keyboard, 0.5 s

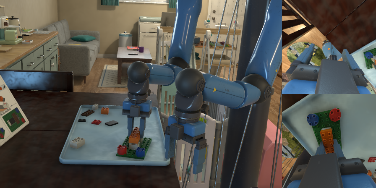R 3 492 1127, 0 100 0, -98 0 20, 30. L 135 447 848, 0 100 0, -64 0 77, 94. Base. Camera 547, 1 29 96, 100 -4 0

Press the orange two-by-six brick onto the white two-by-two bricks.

R> d1 f3 w2 x10
